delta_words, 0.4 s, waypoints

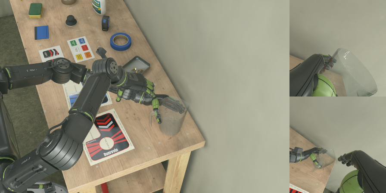R -2 1060 815, 0 100 0, 92 0 38, 96, tips 15 -12 123, 21 106 124, 4 106 125, -13 107 122, -28 104 102. L 159 1311 899, 53 22 -82, -84 1 -54, 96, tips 15 13 122, 21 -112 121, 4 -110 125, -12 -107 122, -28 -102 103. Camera 1399, 3 80 61, 100 -4 0

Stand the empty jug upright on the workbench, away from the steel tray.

R right 0 tipaway 0 L down 1 close 2t497482502i500521506m501517502r501511502l499499499
